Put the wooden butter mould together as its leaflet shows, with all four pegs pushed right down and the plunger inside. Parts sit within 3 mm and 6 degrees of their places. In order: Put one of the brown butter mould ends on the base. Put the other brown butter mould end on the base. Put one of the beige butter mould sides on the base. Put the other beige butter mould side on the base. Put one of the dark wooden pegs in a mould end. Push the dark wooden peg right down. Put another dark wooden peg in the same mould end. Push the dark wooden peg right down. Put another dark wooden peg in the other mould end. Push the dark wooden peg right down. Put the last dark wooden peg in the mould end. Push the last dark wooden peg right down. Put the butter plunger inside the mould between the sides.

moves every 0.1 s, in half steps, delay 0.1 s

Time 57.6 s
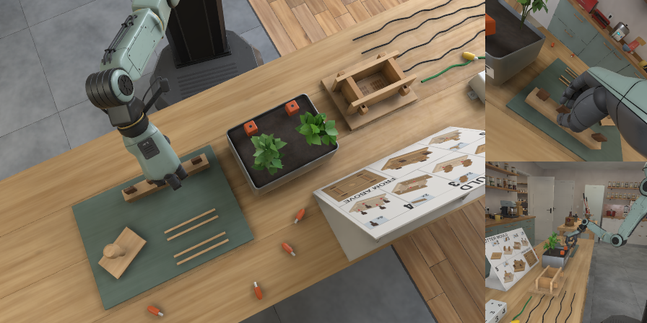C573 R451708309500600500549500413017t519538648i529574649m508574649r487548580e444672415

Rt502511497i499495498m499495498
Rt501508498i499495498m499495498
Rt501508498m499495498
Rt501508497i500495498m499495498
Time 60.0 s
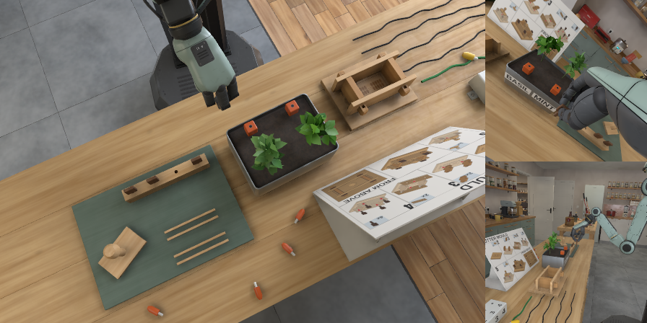C573 R485680348500600498551499414003t521547646i528570648m505568646r487548580e453678435

R586496564
R587498562
R587500561
R591500555
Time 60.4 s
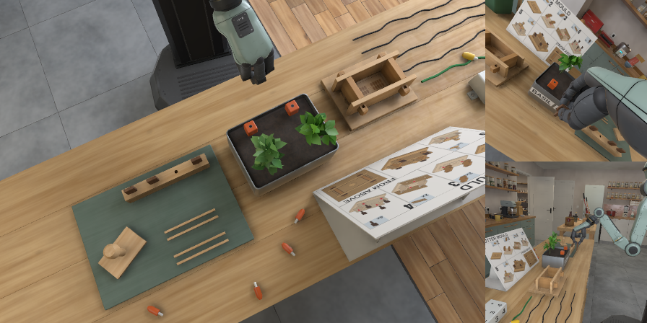C573 R504679362500600498551498414003t521547646i528570648m505568646r487548580e455679443

R594502552499498497500
R596504549
R597504545
R601506540
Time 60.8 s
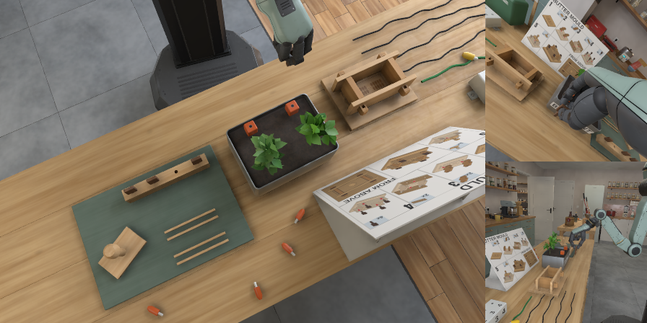C573 R526679373500600497551497414003t521547646i528570648m505568646r487548580e459679444

R602508536501498498500
R601510533
R602510530499498497500
R603510526
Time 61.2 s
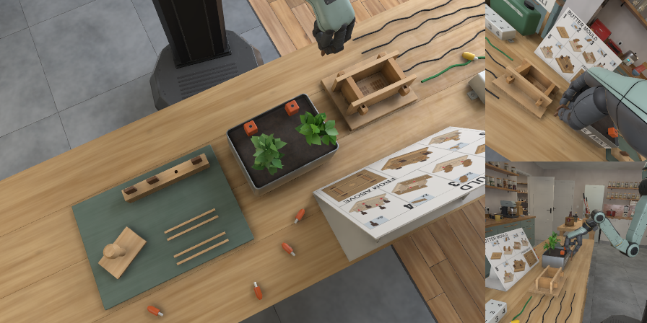C573 R548681381500600497552497415003t521547646i528570648m505568646r487548580e468678442

R604510522
R604512517
R602514515499498497500
R599518514
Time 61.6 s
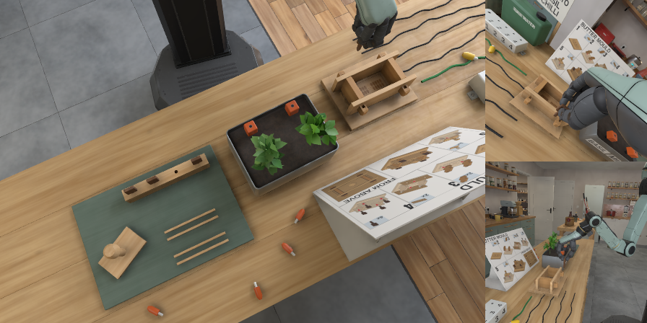C573 R572684386500600497552497415003t521547646i528570648m505568646r487548580e482674439

R589522512
R565526509
R541528503
R519518500
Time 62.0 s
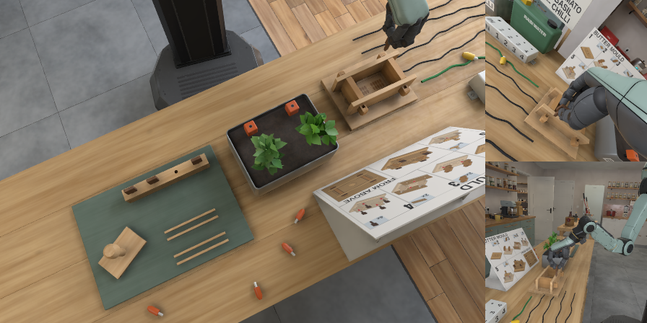C573 R589690388501600496553496415003t521547646i528570648m505568646r487548580e494669439

hold
hold
R499500497
hold
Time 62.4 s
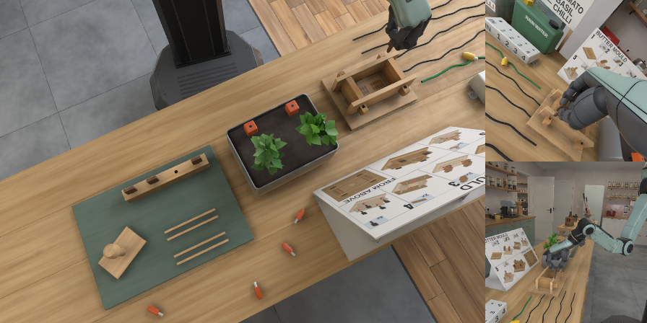C573 R591691388502600496553496415003t521547646i528570648m505568646r487548580e495668439

R499504497504500499500
R499508497506502500500
R499510497506502500500
R499512497506500500500
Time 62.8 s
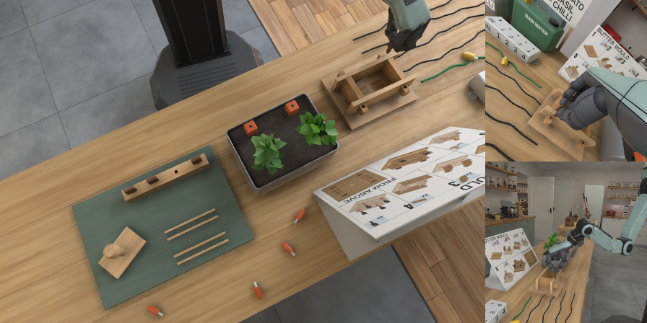C573 R590692388502600499552498415003t521547646i528570648m505568646r487548580e495668438

R501518498504500501500
R500524500
R500520500
R500518500
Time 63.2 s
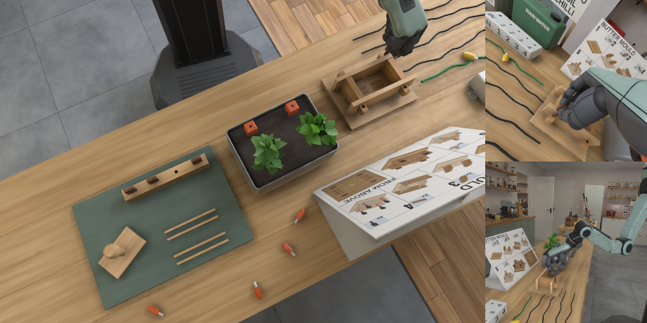C573 R590697388501600502552501415003t521547646i528570648m505568646r487548580e494668438

R500518500
R497520501
R500522500
R500524500
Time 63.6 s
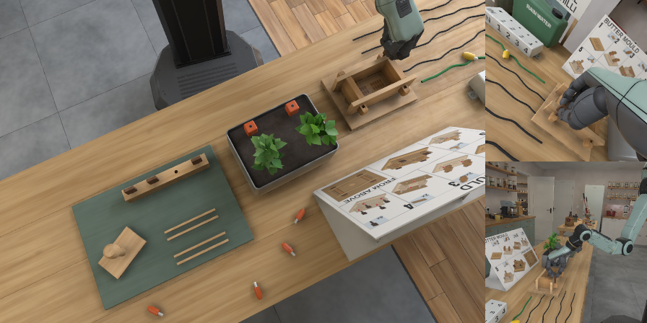C573 R590701388501600502552501415003t521547646i528570648m505568646r487548580e493669438

R498516499
R500504500
hold
hold
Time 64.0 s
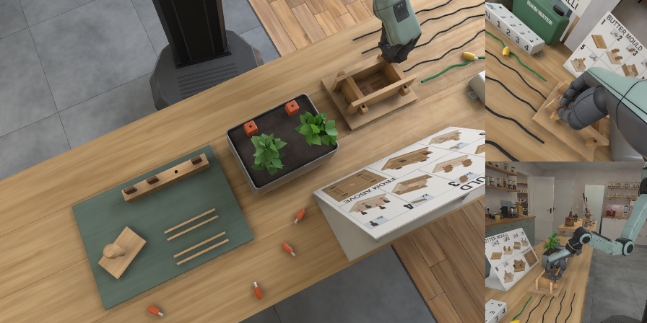C573 R590704388501600502552501415003t521547646i528570648m505568646r487548580e492669438

Rt500506498i500496499m500497499
Rt500502499i500499499m500499499
Rt500499500i500501500m500501500
hold
Rt500499500i500501500m500501500
Rt500499500i500501500m500501500
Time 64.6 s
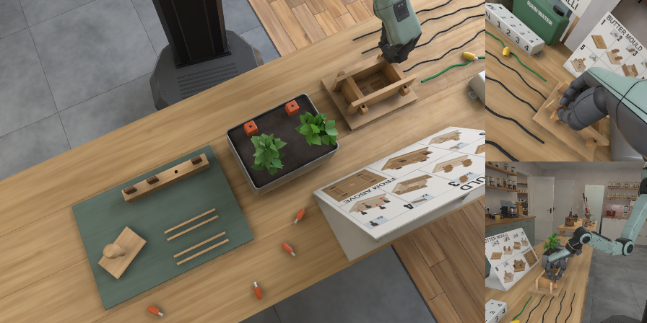C573 R590703388501600501552501415006t521546646i529572648m505570646r487548580e492669438

Rt500498500i500502500m500502500
hold
R498498499t500495501i500503501m501503501
R500486500t499493501i501503501m502504502
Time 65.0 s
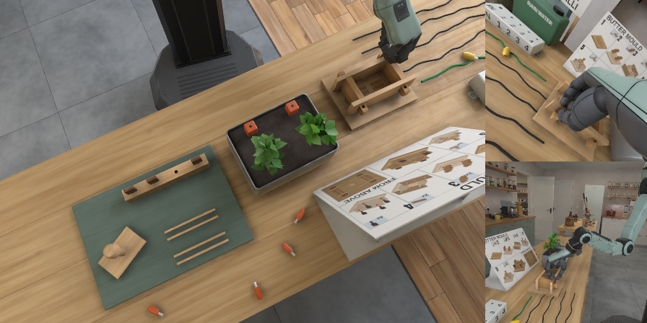C573 R590703388501600501552501415009t521544646i529573648m505572646r487548580e492669438

R500476500t499492502i502503502m502505503
R504474495i502502501m502504502
R506478487t499496501i501502501m501503501
R513488479497500501500
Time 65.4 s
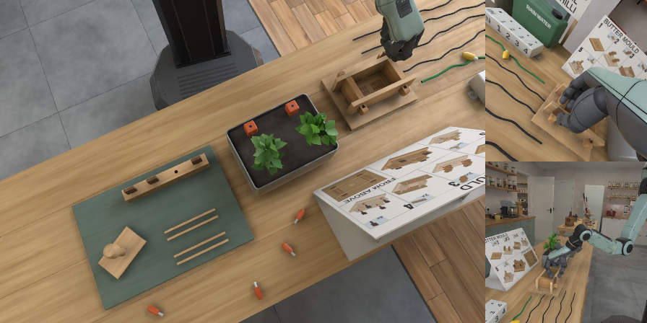C573 R591699387501600501552500415022t520536648i530577650m507577649r487548580e493669438

R515500473497500503500
R511508480
R504516493
R501514498
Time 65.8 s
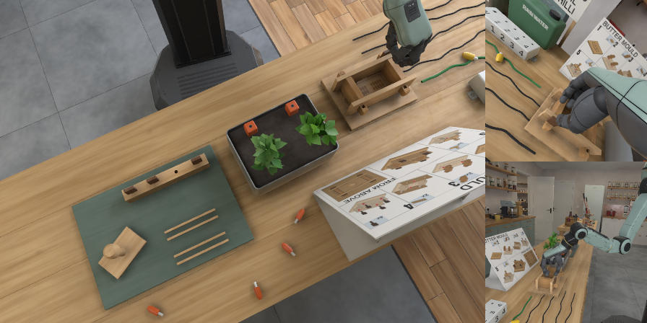C573 R593699383500600500552500415025t519534648i530578650m508578649r487548580e497667435

R500510500
hold
hold
Rt500500501
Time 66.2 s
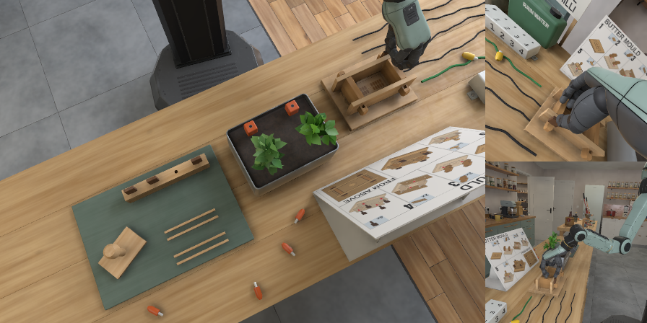C573 R594701382500600500552500415025t519534648i530578650m508578649r487548580e497667435

hold
R497500501i500499500m500499500
R488484498t501503500i500498500
R473466493t501507498i500496499m500497499r500500498
R444464486t500501500i500499500m500499500r500500501
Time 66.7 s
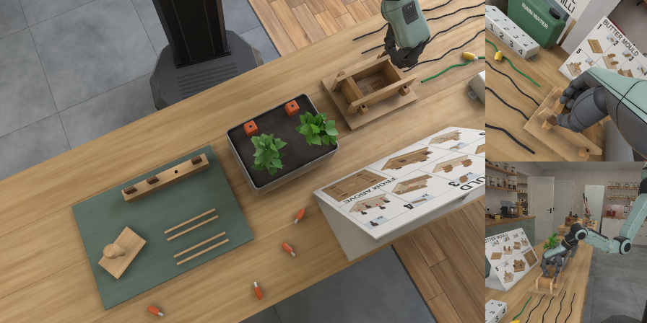C573 R592698382500600500552500415022t520535649i530577650m508577649r487548580e496667436

R413476477r500500501
R399482473r500500501
R396484472i500501500
R396482472
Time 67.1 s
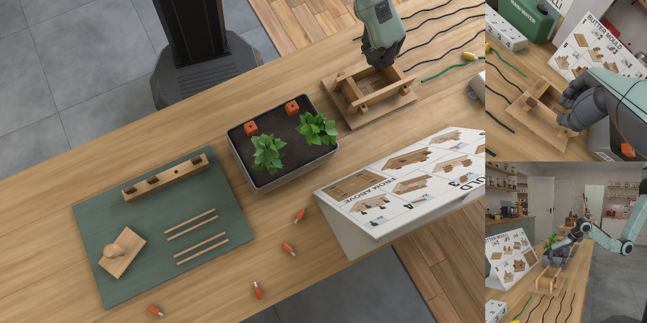C573 R573692377501600500552499415021t520536649i531576650m508576649r487548580e486672436

R396480472
R396476470
R399472469
R399470469
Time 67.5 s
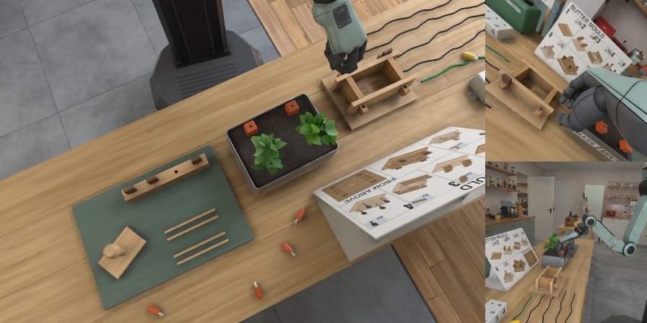C573 R550687371501600500552499415022t519536649i531577650m508576649r487548580e473676438

R401468467
R401464467
R401464467
R403468464
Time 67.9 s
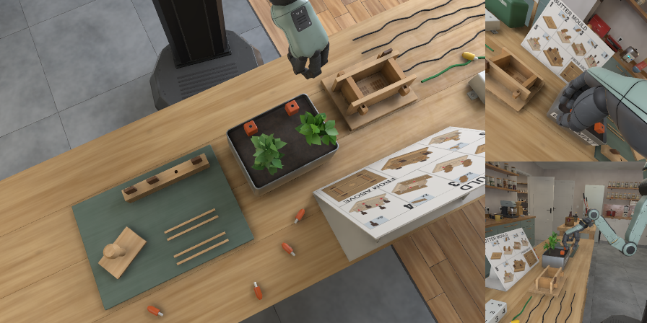C573 R528680365501600500552499415022t519536649i531577650m508576649r487548580e465678438

R403472457
R403480451
R404488445499502502500
R408500440
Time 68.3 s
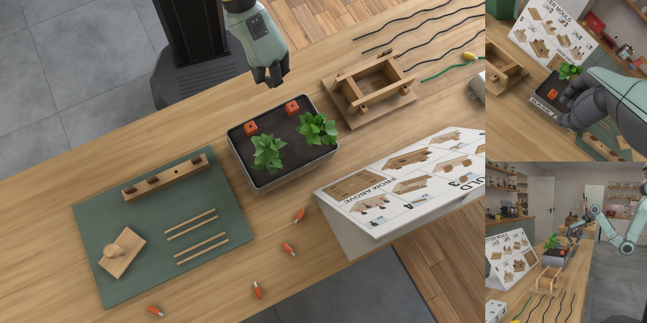C573 R506674355501600500552499415022t519536649i531577650m508576649r487548580e460678434

R411512437
R417522432
R424530431499502502500
R429538428
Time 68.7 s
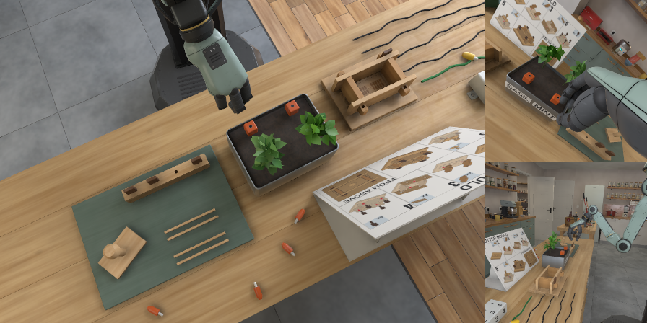C573 R487678341501600500552500415022t519536649i531577650m508576649r487548580e455677429

R433544427499502502500
R440550427
R445554429
R453558438
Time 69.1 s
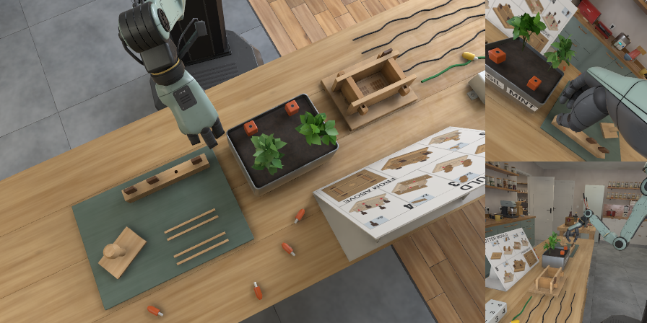C573 R473688325500600501551501414022t519536649i531577650m508576649r487548580e451675422

R462562449497502501500
R475564467
R489564484
R497552495
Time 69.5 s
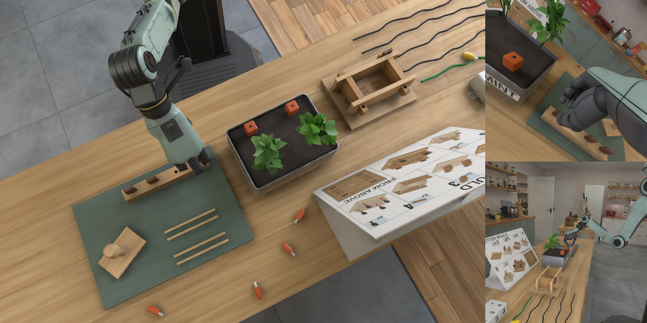C573 R465702315500600501551501414022t519536649i531577650m508576649r487548580e449674419

R502536501
R502518501
hold
hold
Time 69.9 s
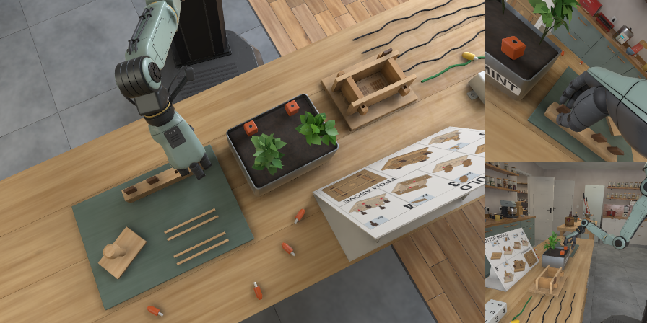C573 R465708315500600500551500414022t519536649i531577650m508576649r487548580e449675421

Rt500503500i498498500m499498500
Rt501512497i498495499m499495498
Rm499495498
Rt502511497i499495499m499495498
Rt502510497i499495499m499495498
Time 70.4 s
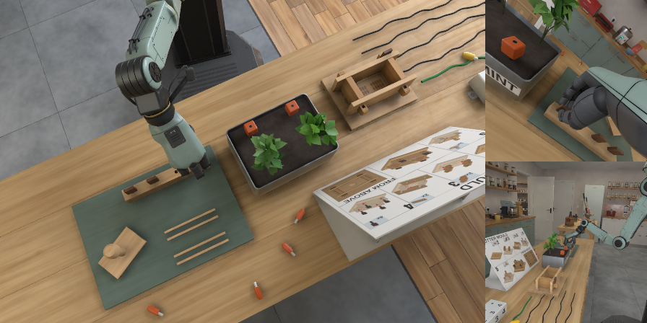C573 R465708315500600500550500414007t520546647i529572649m507572648r487548580e449675421

Rt502511496i499495498m499495498
Rt501511496m499495498
Rt501510496i500495498
hold
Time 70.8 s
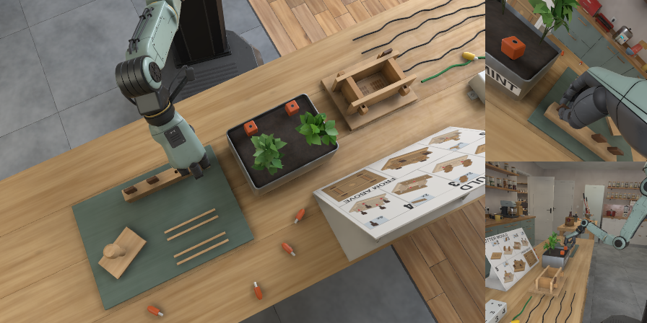C573 R465708315500600500550500414003t521549646i528572649m505570647r487548580e449675421

Rm500495498
hold
hold
R500476500
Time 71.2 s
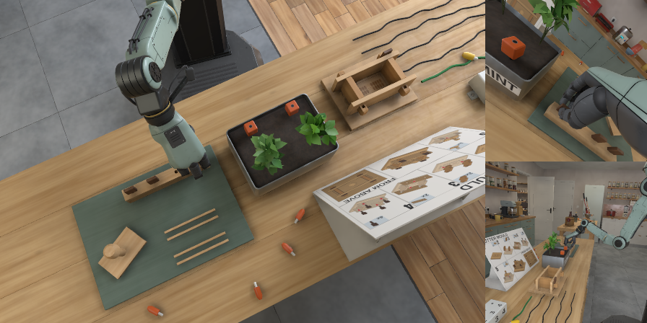C573 R465708315500600500551500414003t521549646i528572649m505569647r487548580e449675421

R500452500
R502442501
R503438505
R509428524
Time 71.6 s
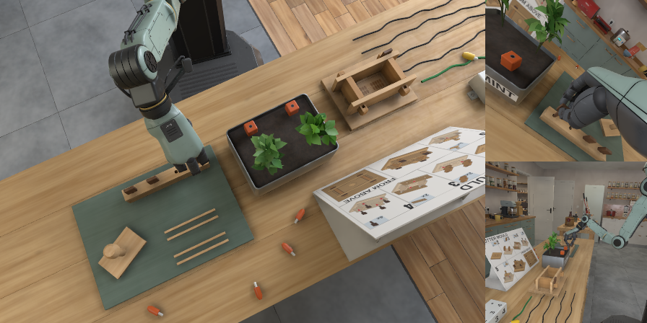C573 R465698315500600500550500414003t521549646i528572649m505569647r487548580e449674419

R518424546501502498500
R527434570
R532452587502502501500
R541464594502502501500
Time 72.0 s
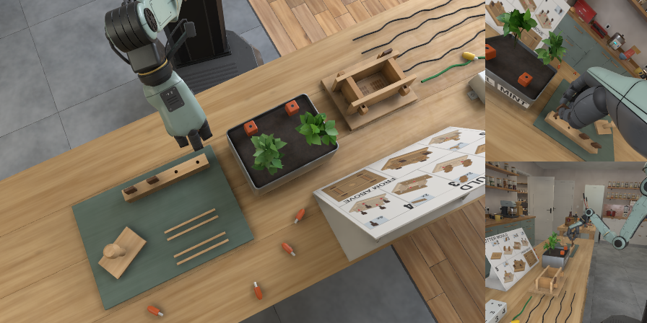C573 R470683327500600499549499413003t521549646i528572649m505569647r487548580e450675421

R548470592
R558474587
R568476581503500499500
R577480572501500498500
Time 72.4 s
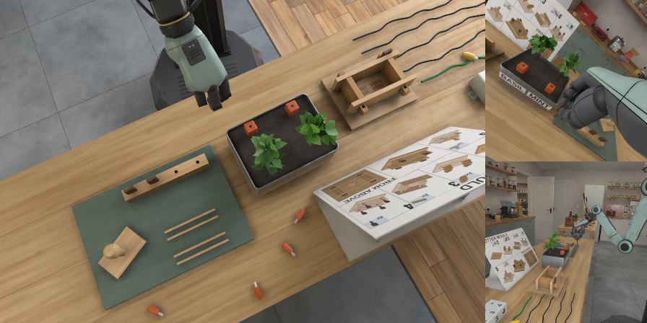C573 R481676347500600499548499412003t521549646i528572649m505569647r487548580e452678432

R585482562
R594486548500496500500
R601490538
R605494526503496499500
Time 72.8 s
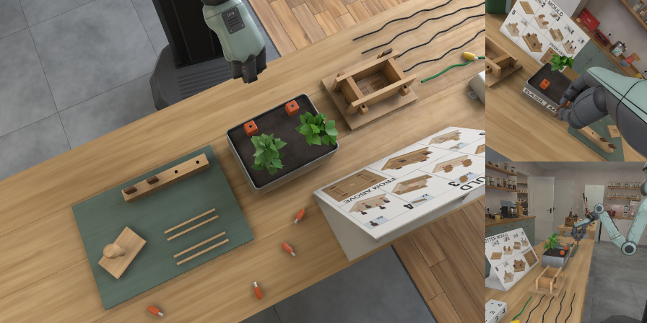C573 R501672359500600498549498413003t521549646i528572649m505569647r487548580e456678437

R606496516501494498500
R606498510501494498500
R607502508501496498500
R607506508499496497500
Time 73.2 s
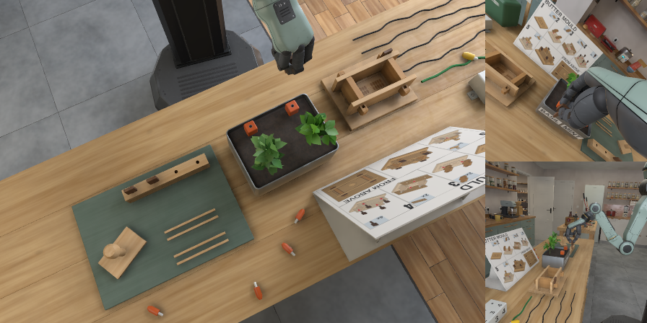C573 R524672362500600498552499415003t521549646i528572649m505569647r487548580e465677433

R606510505
R606512505499498497500
R606514505499498497500
R606518505499498497500
